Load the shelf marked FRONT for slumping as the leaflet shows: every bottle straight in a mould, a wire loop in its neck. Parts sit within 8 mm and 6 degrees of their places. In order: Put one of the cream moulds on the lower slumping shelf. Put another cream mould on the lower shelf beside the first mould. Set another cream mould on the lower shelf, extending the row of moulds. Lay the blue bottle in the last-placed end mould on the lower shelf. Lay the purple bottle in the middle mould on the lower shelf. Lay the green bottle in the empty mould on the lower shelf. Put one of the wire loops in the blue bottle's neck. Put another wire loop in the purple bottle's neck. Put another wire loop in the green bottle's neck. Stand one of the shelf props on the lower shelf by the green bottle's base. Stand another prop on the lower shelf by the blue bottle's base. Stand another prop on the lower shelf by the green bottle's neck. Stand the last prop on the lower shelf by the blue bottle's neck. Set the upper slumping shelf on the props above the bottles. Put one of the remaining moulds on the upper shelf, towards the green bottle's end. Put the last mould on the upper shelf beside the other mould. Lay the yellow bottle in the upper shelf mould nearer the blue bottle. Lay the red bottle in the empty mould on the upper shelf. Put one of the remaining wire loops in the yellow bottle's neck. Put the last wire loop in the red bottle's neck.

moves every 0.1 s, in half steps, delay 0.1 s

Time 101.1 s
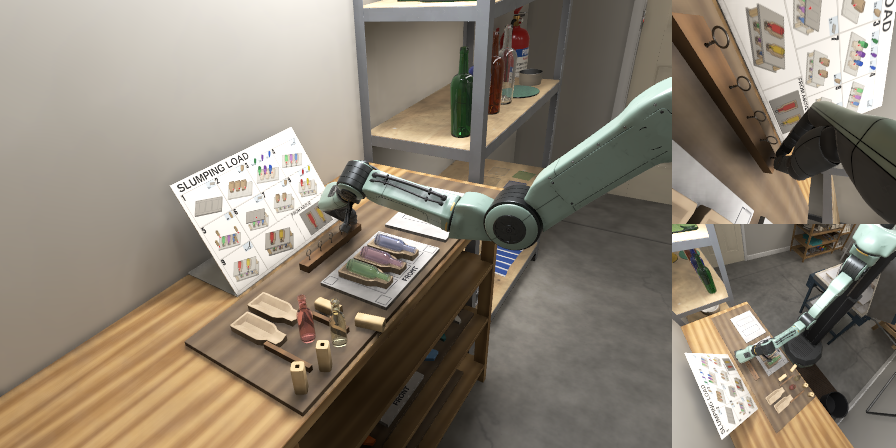C531 R492666532535580549419500558000t519547649i522563650m508552589r486549579e569622441

R499494496m500500497r500500497
R499476496m500500497r500501498
R503458494496506501500r500501498
R514448486490516507500
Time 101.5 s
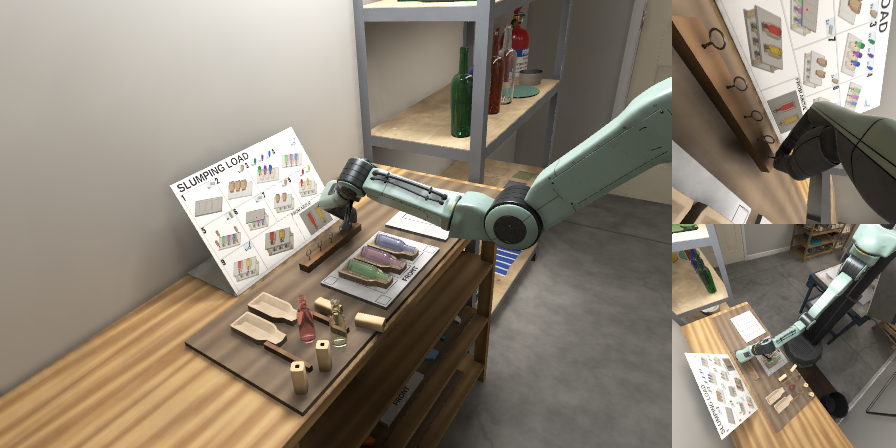C531 R492663532535580549419500558000t520547649i523561650m508552584r486549575e570623440

R527454476483528517500
R537470467477538525500
R545482463475544529500
R547490463475546532500
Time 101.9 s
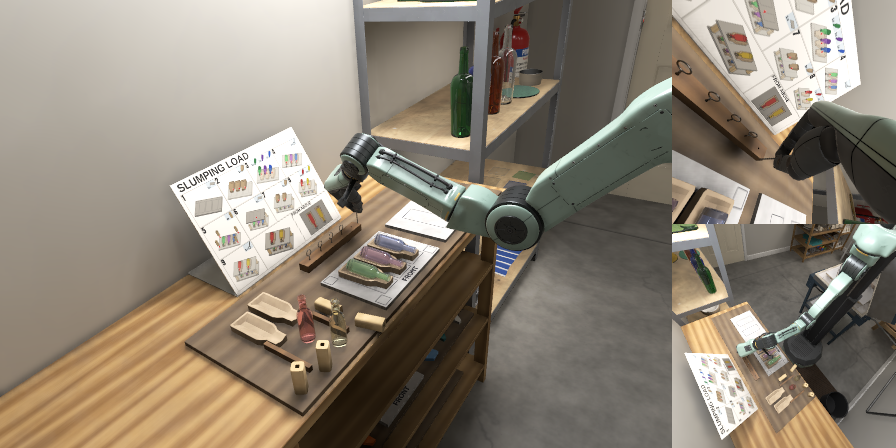C531 R498654527532589532432499573000t520547649i523561650m508552583r486550573e571623441

R549494461477546533500t500505499i500496499m500501499r500500499
R549494459481548535500t500505498m500501498r500500498
R550496457485548536500i501495498m500501497
R552498456489546538500t501506498r500501498
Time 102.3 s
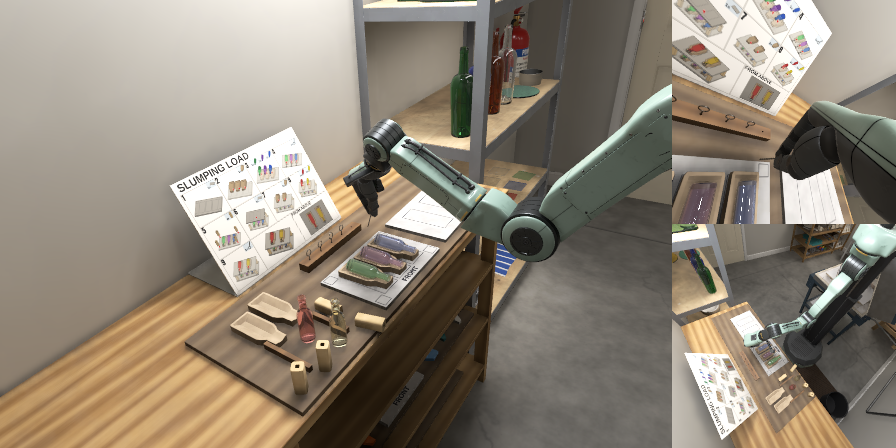C531 R508652517513599507461499592000t520548649i523560650m508553582r486550572e579630438

R550500454492546538500m500500498
R550502454495546538500i500499500
R549504453499546540500
R549506450503548538500
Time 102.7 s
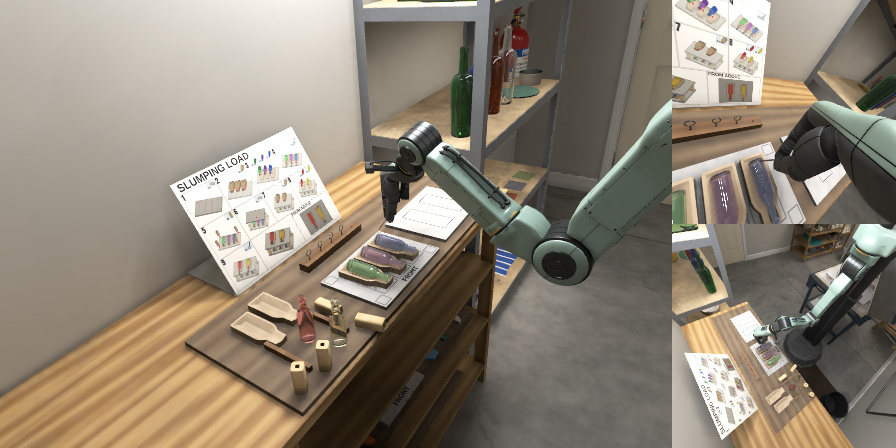C531 R519651508484599501496498600000t519546649i523558649m508553579r486551571e592638430

R549510447506548538500
R548514449512546538500
R545518449515544536500
R541522453515542533500
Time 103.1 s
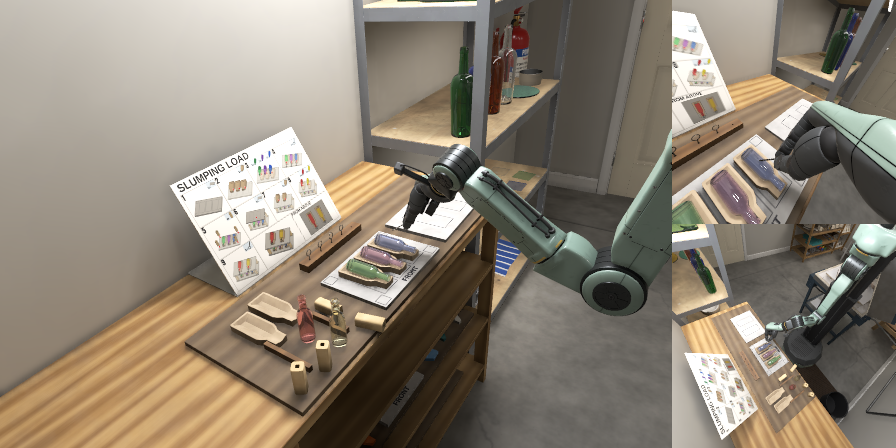C531 R529651498457589516532498595000t519547648i523560650m508553579r486551571e610646416

R536528457516538529500
R532540458516536526500
R530548460517534523500
R523550469514526517500t502506498
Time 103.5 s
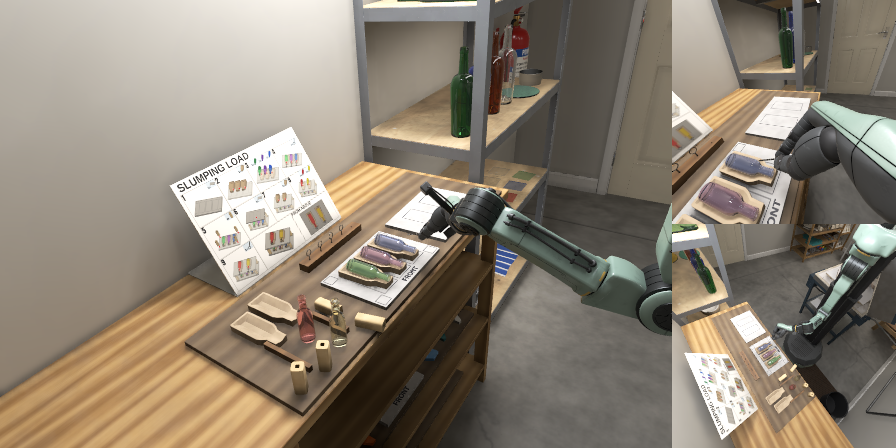C531 R538656490446574541559498581000t519548648i523560650m508553579r486551571e626648405

R513548479510518510500
R506540489504510504500t502504499i500498499m500500501
R500528494501504501500m500500502r500499501
R499518496r500499502
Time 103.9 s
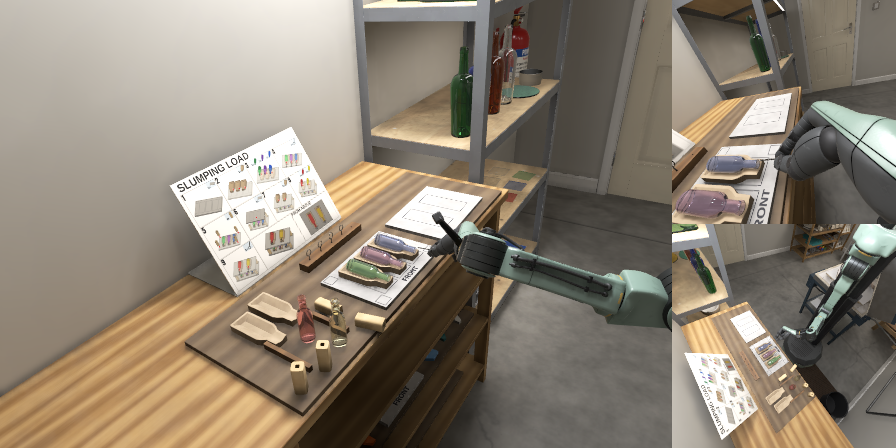C531 R542665485447564555571498571000t520548648i523560650m508553579r486551571e632648403

R497512497
R497508497
R499506499
hold
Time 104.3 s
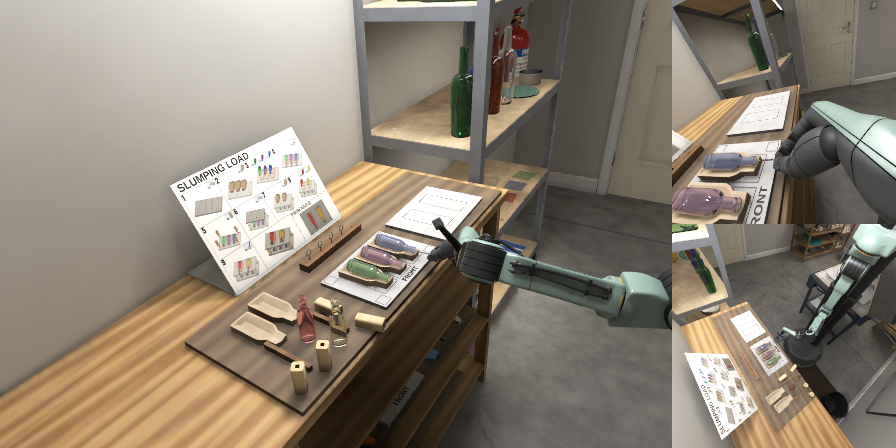C531 R543668485447564555571498570000t520546649i523558649m508553581r486550572e633647403

hold
R494504503500494500500
R490504510497490500500
R481504515m500499501
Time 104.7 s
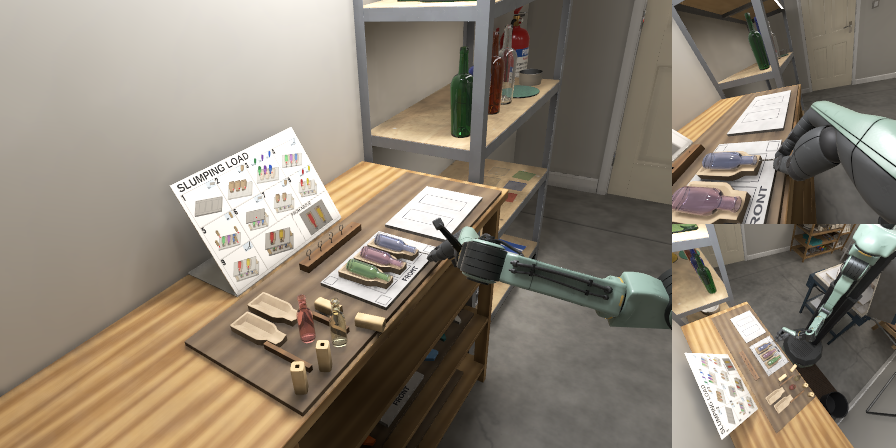C531 R542668486446564554570498572000t520546649i523558649m508553581r486550572e633647403

R473504518500498500500
R474504516
R480504511
R487506504
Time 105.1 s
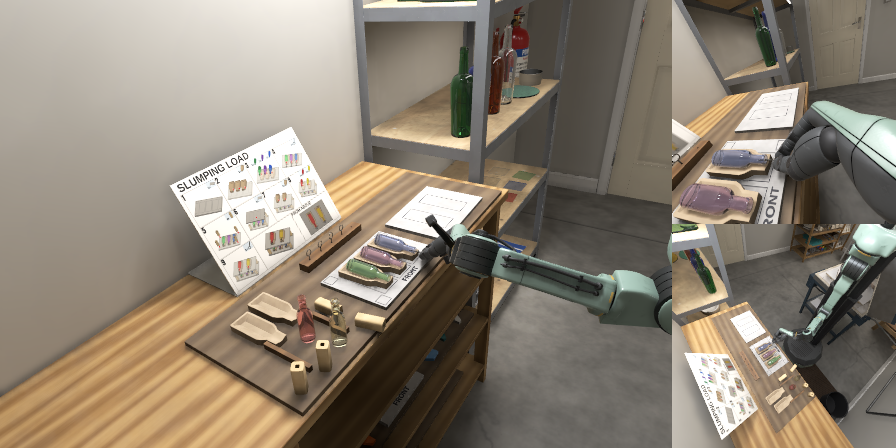C531 R538668490444565552568499574000t520546649i523558649m508552582r486550572e629648404

R493508501
hold
hold
hold
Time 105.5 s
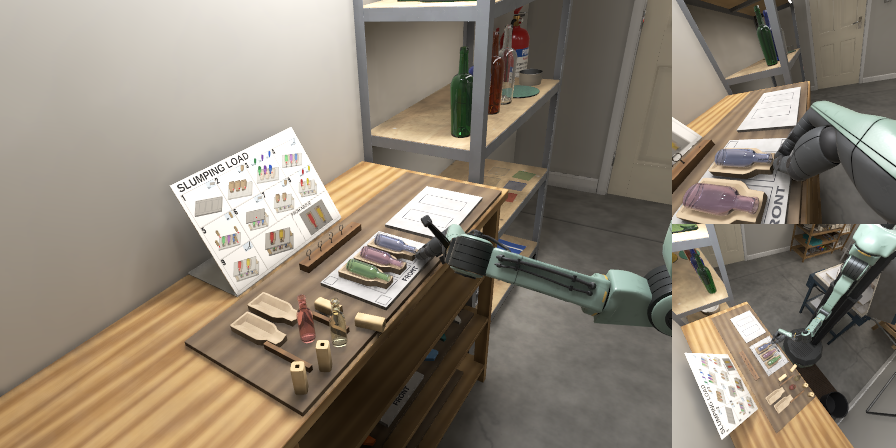C531 R536669491444565552568499574000t520546649i523558649m508552582r486550572e628648405

hold
hold
R497504497
hold
hold
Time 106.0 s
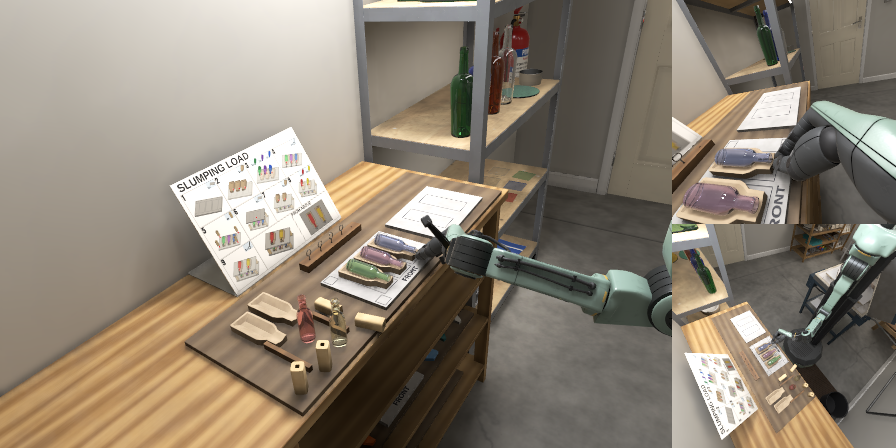C531 R536669491444565552568499574000t520546649i523558649m508552582r486550572e628648405

hold
Rt500503499
Rt499500500
Rt500499500i500501500
Ri500502501
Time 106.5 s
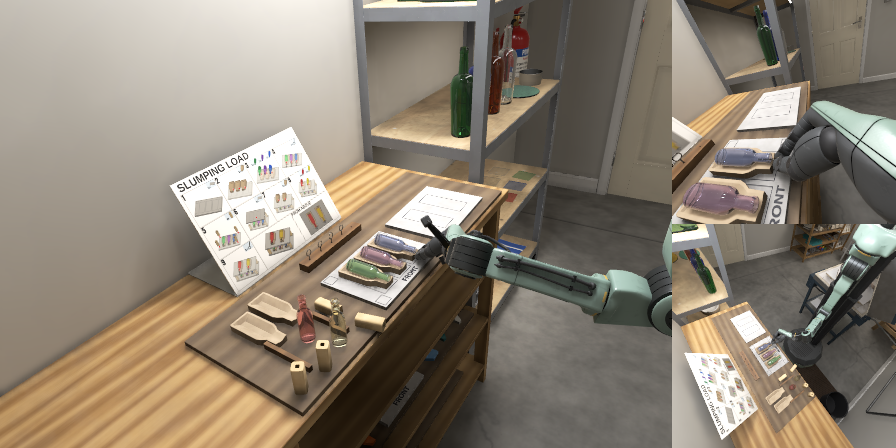C531 R536669490444565552568499574000t519545649i523557649m508552582r486550572e628648405

Rt501500499i500504501
Ri499504501
Rt500496500i498508502
Rt500492500i497517502m500500504r500499503
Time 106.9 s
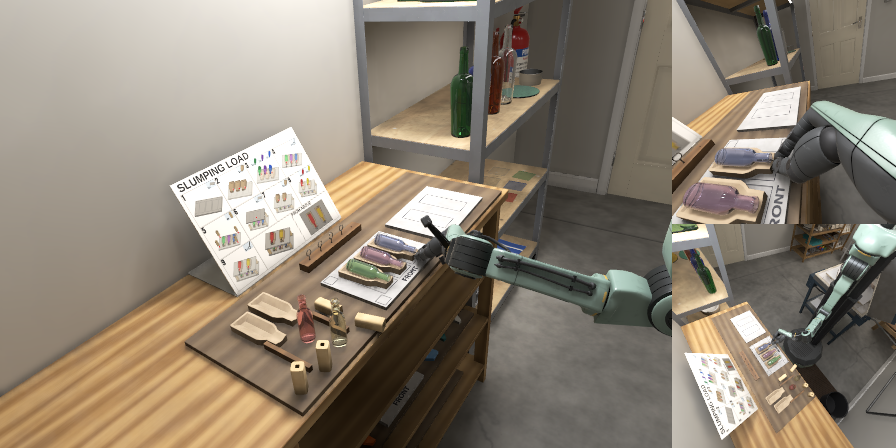C531 R536669490444565552568499574000t520543649i524557649m508552582r486550572e628648405

Rt500488499i496527502m500500506r500499505
Rt500494500i498514500m500500506r500499506
Rt500499500i500504499m500500503
Rt500503500m500500502
